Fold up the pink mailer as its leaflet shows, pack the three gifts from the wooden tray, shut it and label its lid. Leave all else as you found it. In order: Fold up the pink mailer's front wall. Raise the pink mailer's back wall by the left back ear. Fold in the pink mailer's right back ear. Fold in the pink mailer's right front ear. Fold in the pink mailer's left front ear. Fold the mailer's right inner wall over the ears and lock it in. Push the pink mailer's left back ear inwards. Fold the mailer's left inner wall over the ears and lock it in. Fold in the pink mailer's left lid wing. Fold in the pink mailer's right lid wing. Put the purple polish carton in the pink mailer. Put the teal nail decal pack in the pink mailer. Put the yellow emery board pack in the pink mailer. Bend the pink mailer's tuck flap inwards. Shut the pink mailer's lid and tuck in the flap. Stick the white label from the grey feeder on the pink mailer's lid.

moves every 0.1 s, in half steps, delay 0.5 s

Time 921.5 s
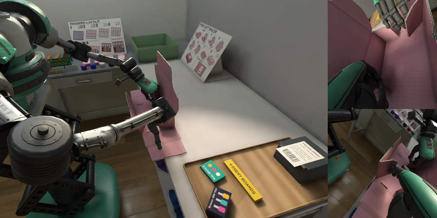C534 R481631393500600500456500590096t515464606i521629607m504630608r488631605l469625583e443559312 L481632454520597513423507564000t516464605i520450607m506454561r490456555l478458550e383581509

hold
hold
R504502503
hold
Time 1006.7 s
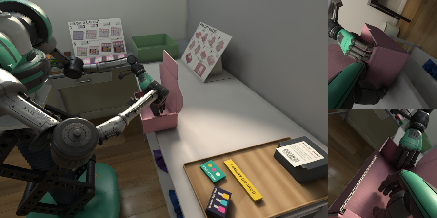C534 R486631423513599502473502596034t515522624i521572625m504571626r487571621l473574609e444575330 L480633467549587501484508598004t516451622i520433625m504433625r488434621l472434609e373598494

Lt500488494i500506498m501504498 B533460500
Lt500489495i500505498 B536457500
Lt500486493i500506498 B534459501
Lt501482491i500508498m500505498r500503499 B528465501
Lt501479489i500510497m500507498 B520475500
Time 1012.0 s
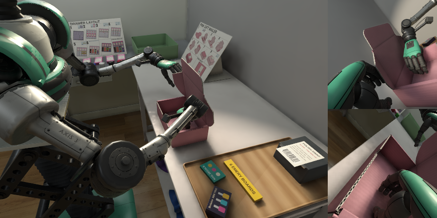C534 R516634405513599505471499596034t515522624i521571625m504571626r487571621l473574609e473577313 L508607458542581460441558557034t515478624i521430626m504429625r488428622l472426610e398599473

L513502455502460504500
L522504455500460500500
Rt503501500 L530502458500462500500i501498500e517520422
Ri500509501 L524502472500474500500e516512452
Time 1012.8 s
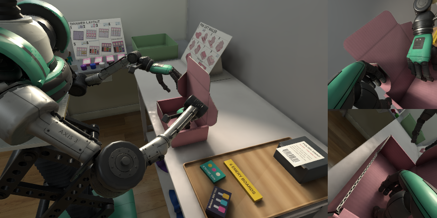C534 R516634405513599506471498596033t516523624i521571625m504571626r487571621l473574609e473577313 L507605440543590490413545519034t515478624i521429626m504429625r488428622l472426610e390607455

Rt502499501
L492506515500506504500i500499500
L474510538501514511500
Rt502498501 L454510537503514514500
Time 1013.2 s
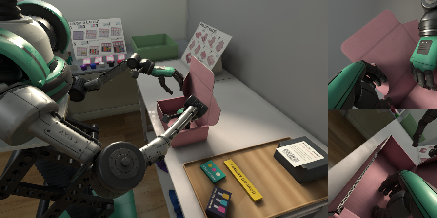C534 R516634405513599506471499596033t515523624i521571625m504571626r487571621l473574609e473577313 L509605437544590494411544512034t515478624i522428625m504429625r488428622l472426610e391607452

Ri501508502 L439506508504508516500
Rt502497501 L441508476505508518500
L458508461505514520500i500501500
R500504491501504502500 L494514445505520522500
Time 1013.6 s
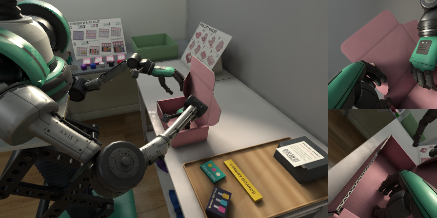C534 R516634405514599505471499596033t515524624i521571625m504571626r487571621l473574609e473577313 L508605438543590493411544513034t515478624i521428625m504429625r488428622l472426610e390607453

R498460483504508503500 L535520431507526523500
R498414479509512504500t500498499i501507500 L554534425508530525500
R499382476513512503500t498500499i500496498 L552544431509530522500
R502402456518512504500t498501499i499493498 L538566452510526520500e564488481
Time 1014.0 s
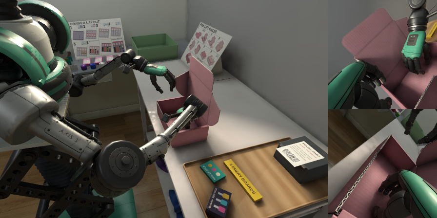C534 R516634405514599505471499596033t516523625i521570626m504571626r487571621l473574609e473577313 L496606440534594493408534521035t515478624i521427625m504429625r488428622l472426610e384606460

R515442432527514504500i499494499 L527588473509522518500
R526478410534514505500e449490418 L519598488508518516500
R533494401538514503500 L514592493506514512500
R535496397539516502500i500499500 L509572495504510507500
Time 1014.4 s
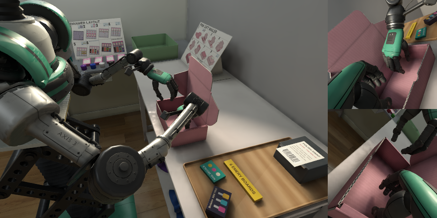C534 R516627402512599507475496597039t517521625i522579627m504571626r487571621l473574609e472575307 L499611428517598493409518538034t515478624i521428625m504429625r488428622l472426610e397605461

R533500396538516505500 L504556498
R533498401538514505500 L501536502
R537500405538514505500 L496536502
R562506433539510510500 Lt500496500i500502500m500501500
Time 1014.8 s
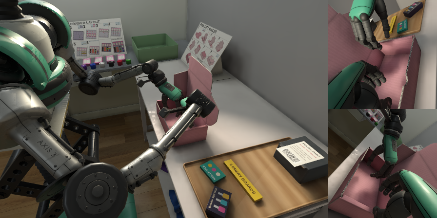C534 R518613391511597523485479596035t515522624i521572625m504571626r487571621l473574609e466571294 L504626421503600498415503553034t515478624i521428625m504429625r488428622l472426610e407603458

R592510474537504515500e544538570 L496536502501500502500t500492499i500504499m500502499
R605508516535498516500e579532608 Lt500489498i500505499m500502499
R597508541530496511500e588512621
R573506555524498508500 Lt500488498i500506499m500501500
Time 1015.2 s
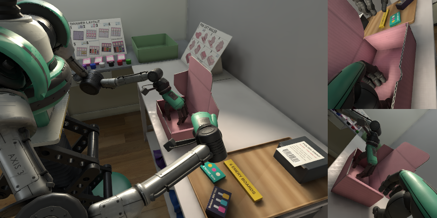C534 R525610372512587547495453588034t515522624i521571625m504571626r487571621l473574609e455572283 L506634421500600500418500557036t516479624i521428625m504429625r488428622l472426610e409602458

R528502569513500503500 Lt501486498m500501500
R486500565501500502500 Lm500501500
R455498534487504502500
R445494503479508502500 Lt500488499
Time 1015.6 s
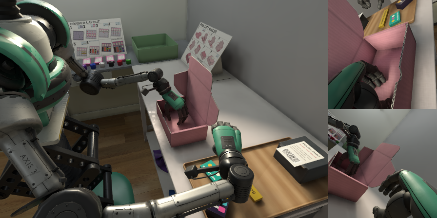C534 R539610365508573568503432573034t515522624i521571625m504571626r487571621l473574609e461578293 L506634420499600500417499556035t515480624i521429625m504430624r488428622l472426610e409602457

R443490493471516504500 Lt500489499i500503500
R447488502470522506500e455460406 Lt500490499
R450488512471528506500 Lt500491499m500499500
R454490521474530506500i501501500 Lt500492499i500501500
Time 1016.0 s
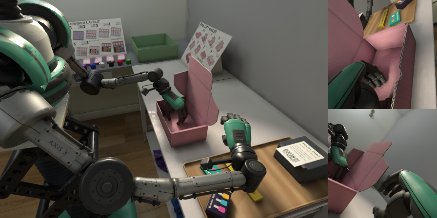C534 R546610377505566575505425566034t515522624i521571625m504571626r487571621l473574609e468580307 L506634421499600500418499557033t516479624i521430624m504431624r488428622l472426610e409602458

R460492527479532508500 Lt500493500i500500501
R465492529483532506500i501502501 Lt500494500
R472494530488528506500
R478494531491524505500i501502501 Li500499500
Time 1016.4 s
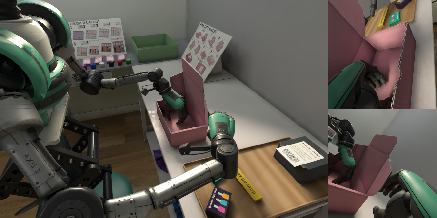C534 R535608376510578561514438577034t515522624i520571625m504571626r487571621l473574609e458577289 L506634420499600501418499557032t515479624i521432624m504432624r488428622l472426610e409602458

R480494532492522506500i501502500 Lt500495500m500499501
R483496538495528503500e492544515 Li500498501
R488500542496536502500e482578531 Li500498501
R495504547498542501500i501502500
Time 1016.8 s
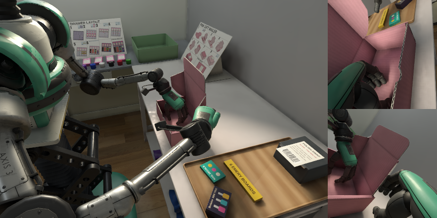C534 R526607380518588545534452581034t515522624i521570625m504571626r487571621l473574609e455565278 L506634420499600501418499557032t515479624i521433625m504431624r488428622l472426610e409602457

R506502551500542500500i501502500 Lt500496500
R510504542500532500500
R509502522 Lt500497500i500497500m500499500
R508502507497506499500
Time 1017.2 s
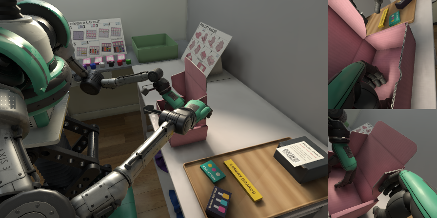C534 R521606385522590536549457576034t515522624i521571625m504571626r487571621l473574609e456563278 L506634420499600501418499557033t515479624i521433625m504431625r488428622l472426610e409602457

hold
R507504501i500502500 Lt500495500i500499501
R501504493499498503500t500496500i500506500m500505499r500505500l499504500 L497534504t500491499i500501500m500501500
R478506466494494505500t500490500i500513500m500510499r500510500l500510500 L497532504
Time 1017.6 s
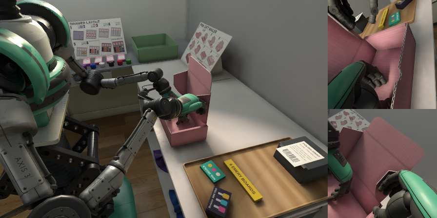C534 R520606394531590530567457561034t515522624i522571625m504571626r487571621l473574609e453580288 L506634420499600500418499557032t515479624i521433625m504430625r488428622l472426610e409602457

R458508443489494510500t500485500i499520499m500515499r500513500l500515500 L497530504
R444510439487504513500t500485500i499522498m500515500r500515500l500512499 L497528504
R447510448488516517500i499517498 L497522504499498498500
R463512458488526520500t500495500i500509499l500503499 L496510504498498496500
